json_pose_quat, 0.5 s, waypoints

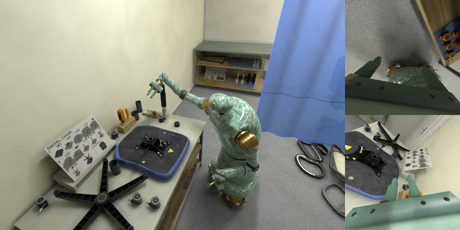R 643 -437 1009, 76 49 -43, 60 -25 76, 26. L 365 195 428, -1 -15 -99, -8 -98 15, 110. Base. Camera 940 914 1745, -28 -78 -57, -93 37 -5
{"right": {"position": [0.643, -0.437, 1.009], "rotation": [0.114, 0.596, 0.601, 0.520], "gripper": 0.026}, "left": {"position": [0.365, 0.195, 0.428], "rotation": [0.078, 0.996, -0.041, -0.002], "gripper": 0.110}, "base": [0.000, 0.000, 0.000]}

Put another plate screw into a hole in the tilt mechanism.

{"right": {"position": [0.620, -0.602, 1.056], "rotation": [0.212, 0.633, 0.446, 0.597]}}
